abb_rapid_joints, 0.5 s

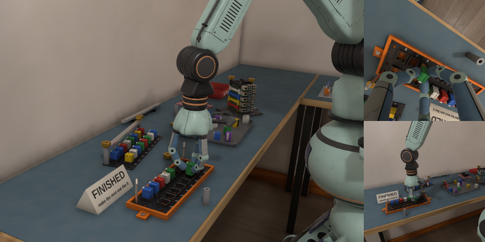R joints -46 33 112 -12 29 -35, 301 332 50, 0 0 -100, -1 100 0, 17, tips 0 -16 146, 14 8 146, -15 8 146. Torso joints 275. Base. Camera -42 1105 465, 41 -85 -34, -89 -45 5
MoveAbsJ [-45.5,33.3,112.2,-11.8,29.3,-35.0], vmax, fine, tool0;
g_MoveTo 17.4;
Set_thumb [0.0,-16.5,146.3];
Set_index [14.4,7.9,146.3];
Set_middle [-15.0,8.3,146.1];
Set_torso [274.8];
Set_base [0.0,0.0,0.0];

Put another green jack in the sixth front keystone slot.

MoveAbsJ [-45.4,34.3,112.0,-12.0,28.5,-37.0], vmax, fine, tool0;
g_MoveTo 2.9;
Set_thumb [0.0,-9.8,143.3];
Set_index [5.1,2.7,141.6];
Set_middle [-6.0,3.4,142.0];
